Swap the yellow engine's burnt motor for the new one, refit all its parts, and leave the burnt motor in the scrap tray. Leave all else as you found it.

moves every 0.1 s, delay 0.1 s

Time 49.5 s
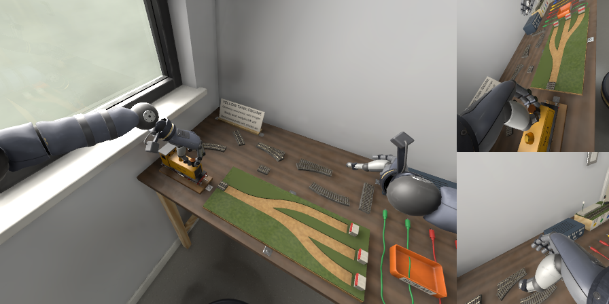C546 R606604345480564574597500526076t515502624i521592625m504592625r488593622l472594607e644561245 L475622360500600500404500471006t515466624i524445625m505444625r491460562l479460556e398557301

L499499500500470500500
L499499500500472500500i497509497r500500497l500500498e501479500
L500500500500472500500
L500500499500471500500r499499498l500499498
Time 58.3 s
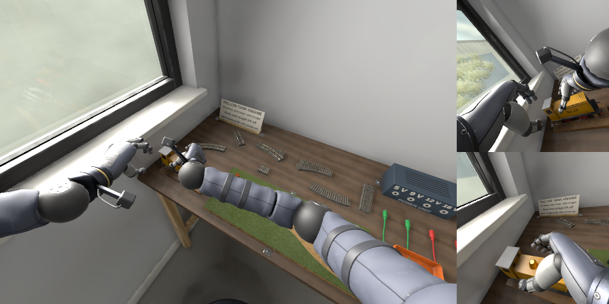C546 R463626369435565539552500586075t515502624i521592625m504592625r488592622l472594608e556606300 L444601343511582556484557419042t515482624i524425625m506425626r490460566l479461559e370553255

R501507500t500508500i500495500m500498500r500498500l500499500
Rt501522497i500488499m500493499
Rt502535494i499481499m500489499l499499500
R499500499t500493500i500503500m500499500l499501500
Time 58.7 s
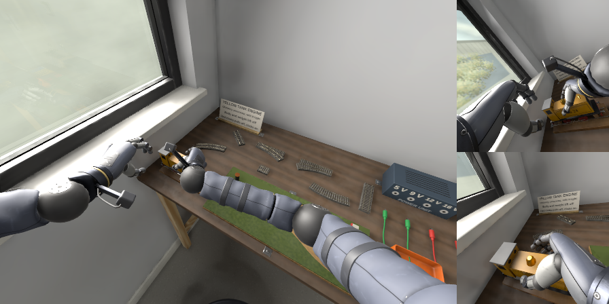C546 R463630369435565539551500586059t515513624i521585625m504589625r488589622l473588610e555607299 L444601343511582556484557419042t515482624i524425625m506425626r490460566l479461559e369553255

Rt500488500
Rt499486500l500502499
Rt500493500l499503499
Rt500499500l499504499
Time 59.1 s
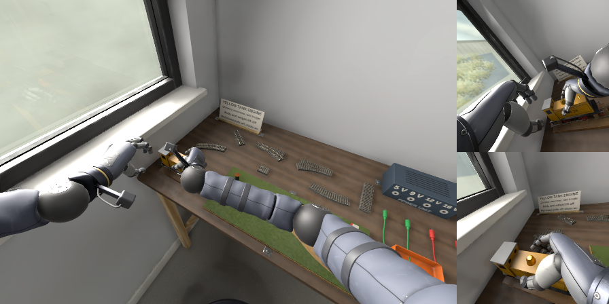C546 R462630369434565539551500586066t515506624i521587625m504587625r488588622l473588609e555607299 L444601343511582556484557419042t515482624i524425625m506425626r490460566l479461559e369553255

Rt500505500i500495500m500495500r500495500l499504499
Rl500502499
Rt500505500i500495500m500495500r500495500
Rt500505500i500495500m500495500r500495500
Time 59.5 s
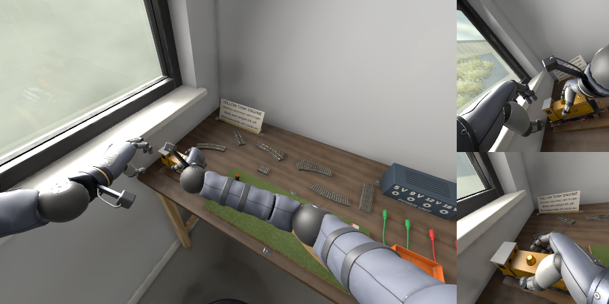C546 R463630369435565539551500586062t515507624i521584625m504584625r488584622l472592608e555607299 L444601343511582556484557419042t515482624i524425625m506425626r490460566l479461559e369553255

Ri500495500m500495500r500495500
Rt500504500i500495500m500495500r500495500
Rt500504500i500495500m500495500r500495500
Rt500504500i500495500m500495500r500495500
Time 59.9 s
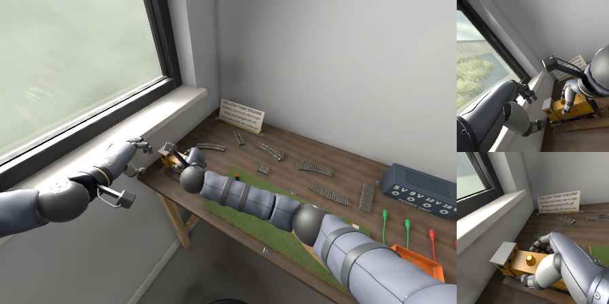C546 R463630369435565539551500586051t515512624i521578625m504578625r488579622l473588609e555607299 L444601343511582556484557419042t515482624i524425625m506425626r490460566l479461559e369553255

Rt500499500i500495500m500495500r500495500
Rt500499500i500495500m500495500r500495500
Ri500495500m500495500r500495500
Ri500495500m500499500r500495500
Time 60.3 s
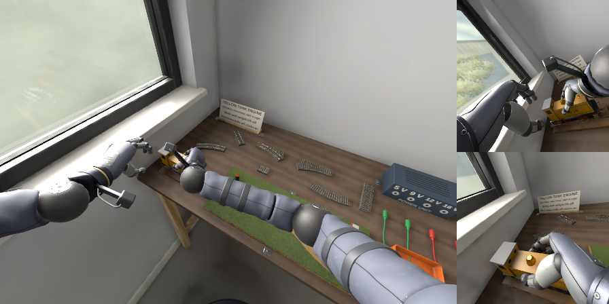C546 R463630369434565539551500586045t515512624i521572625m504572625r488573622l473588609e555607299 L444601343511582556484557419042t515482624i524425625m506425626r490460566l479461559e369553255

Rt500507500i500498500m500499500r500499500l499502499
Rt501515499i500495499m500498499r500498499
Rt501522496i500491497m500495498r500497499l499502500
Rt501521496i500490497
Rt501522496i500488497m500492498
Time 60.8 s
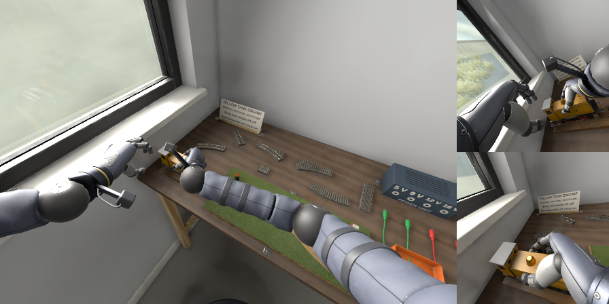C546 R462630369435565539551500586041t515515624i521571625m504571625r488571622l473589609e555607299 L444601343511582556484557419042t515482624i524425625m506425626r490460566l479461559e369553255

Rl500499500
R500498500l501498501
R500493500m500493498l501497501
R500485499
R500475499l501500500
